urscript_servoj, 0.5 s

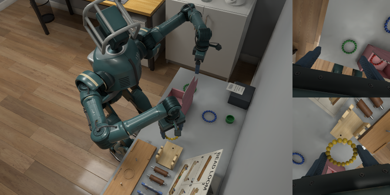R joints 99 33 -81 91 -82 103 -95, 483 -138 153, 1 2 -100, -43 -90 -3, 80. L joints 131 70 -110 118 -69 99 -115, 363 307 165, 0 -1 -100, 30 -95 1, 104. Torso joints 266. Base. Camera 792 -619 1127, -43 46 -78, 78 62 -6
servoj([1.7257, 0.5802, -1.4055, 1.5905, -1.4322, 1.7915, -1.6584]) # right
rq_move(70) # right
servoj([2.2797, 1.2161, -1.9276, 2.0584, -1.2114, 1.7283, -2.0051]) # left
rq_move(14) # left
set_torso([0.266])
set_base([0.000, 0.000, 0.0000])

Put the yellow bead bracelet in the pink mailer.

servoj([1.7622, 0.6125, -1.4325, 1.9896, -1.3205, 1.7149, -1.5421]) # right
rq_move(77) # right
servoj([2.2812, 1.2162, -1.9269, 2.0581, -1.2108, 1.7306, -2.0052]) # left
